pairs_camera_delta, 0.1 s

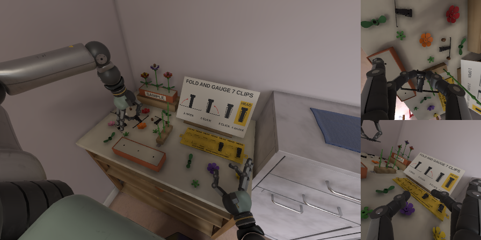R 171 196 549, -17 -70 69, 87 -44 -24, 43, tips 0 -31 145, 23 100 132, 0 29 146, -23 100 132. L -225 -22 695, 15 62 77, 71 -61 36, 15, tips 0 18 144, 23 -84 143, 0 -15 145, -23 -86 142. Base. Head 23 44. Camera 1416, 0 -72 -70

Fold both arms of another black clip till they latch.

R: position x=+0 y=+0 z=+0 rotation rx=+0.1 ry=-0.1 rz=+0.1 grip=+1 thumb thumb_x=+0 thumb_y=+0 thumb_z=+0 index index_x=+0 index_y=+4 index_z=-4 middle middle_x=+0 middle_y=+0 middle_z=+0 ring ring_x=+0 ring_y=+4 ring_z=-4 | L: position x=+59 y=+4 z=-30 rotation rx=+2.4 ry=+5.3 rz=+1.7 grip=-15 thumb thumb_x=+0 thumb_y=-22 thumb_z=-11 index index_x=+0 index_y=-5 index_z=-3 middle middle_x=+0 middle_y=+32 middle_z=-18 ring ring_x=+0 ring_y=+2 ring_z=+1 | base forward=+0 left=+0 turn_left=+0.0
